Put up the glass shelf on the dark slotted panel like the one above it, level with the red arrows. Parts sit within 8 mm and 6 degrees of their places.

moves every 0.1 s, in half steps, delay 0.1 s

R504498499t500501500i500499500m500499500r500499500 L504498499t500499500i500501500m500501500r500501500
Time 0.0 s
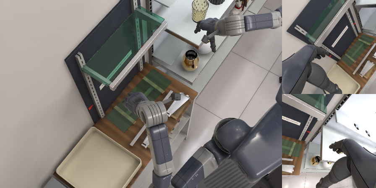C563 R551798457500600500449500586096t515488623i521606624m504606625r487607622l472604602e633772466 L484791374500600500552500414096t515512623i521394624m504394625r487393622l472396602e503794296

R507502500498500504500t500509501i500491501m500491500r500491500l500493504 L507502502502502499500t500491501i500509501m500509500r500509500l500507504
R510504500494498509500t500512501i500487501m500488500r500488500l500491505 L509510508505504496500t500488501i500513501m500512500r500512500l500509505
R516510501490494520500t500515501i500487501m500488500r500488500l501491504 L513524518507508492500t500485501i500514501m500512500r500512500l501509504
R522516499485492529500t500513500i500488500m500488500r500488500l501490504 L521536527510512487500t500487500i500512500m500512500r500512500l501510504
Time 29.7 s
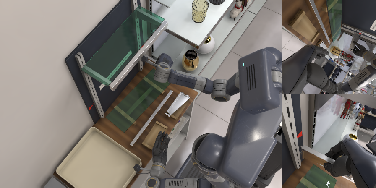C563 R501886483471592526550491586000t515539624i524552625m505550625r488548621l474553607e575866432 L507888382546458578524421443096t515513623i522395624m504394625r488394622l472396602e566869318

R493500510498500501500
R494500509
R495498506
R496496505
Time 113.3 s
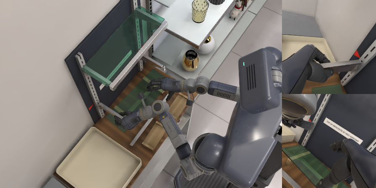C563 R501891441446584500419447526096t515488623i521606624m504607626r487607622l472603603e625870415 L449887410433559545559506581000t514460624i518448625m504448624r488453620l473445609e535872341

L496498495
L498498494
L500498497
L504498502
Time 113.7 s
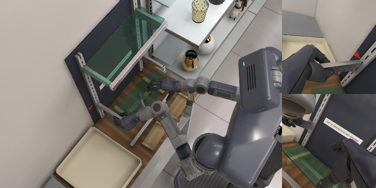C563 R501891441446584500419447526096t515488623i521606624m504607626r487607622l472603603e625870415 L449887409433559545559506581000t514460624i518448625m504448624r488453620l473445609e535872341

L504498505
L504498505
L500498500
L499498496
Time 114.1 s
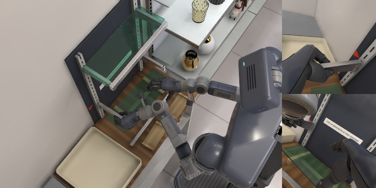C563 R501891441446584500419447526096t515488623i521606624m504607626r487607622l472603603e625870415 L449887410433559545559506581000t514460624i518448625m504448624r488453620l473445609e535872342

L498498497
L497498500
L495498504
L494498505
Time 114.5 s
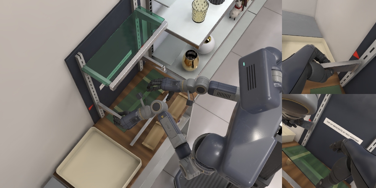C563 R501891441446584500419447526096t515488623i521606624m504607626r487607622l472603603e625870415 L448887410433559545559506581000t514460624i518448625m504448624r488453620l473445609e535872342

L495500504
hold
L502504499
L502508499
